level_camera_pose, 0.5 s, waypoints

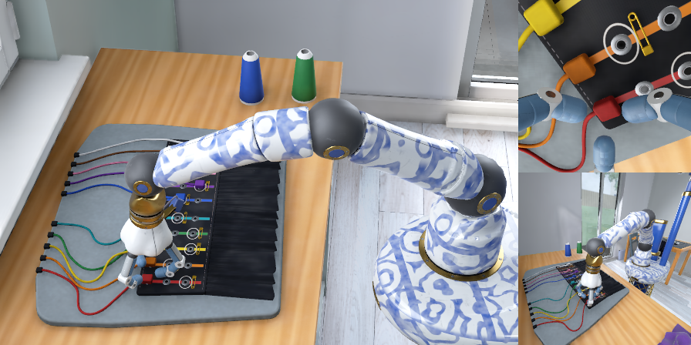R -230 1200 1071, -11 99 0, 45 5 -89, 31, tips 0 -24 133, 21 12 132, -20 11 132. Camera 1245, -1 66 75, 100 2 0
R442800518489599500545505411031t500500500i500500500m500500500

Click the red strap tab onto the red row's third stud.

R442804518489599500545505411022t500505500i496498500m504498500
